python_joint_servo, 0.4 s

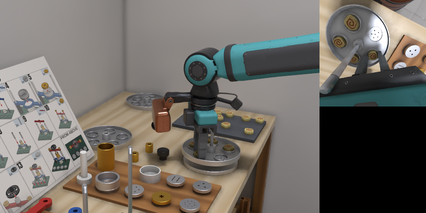R joints 27 -4 109 0 75 -40, 552 -245 52, 0 0 -100, -22 97 0, 29. Camera 623 743 536, 3 -94 -35, -100 -4 2
arm.servo_j([0.464, -0.068, 1.901, 0.003, 1.304, -0.691])
arm.gripper.move(0.029)

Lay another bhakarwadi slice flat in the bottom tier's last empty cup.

arm.servo_j([0.482, -0.050, 1.832, 0.003, 1.357, -0.735])
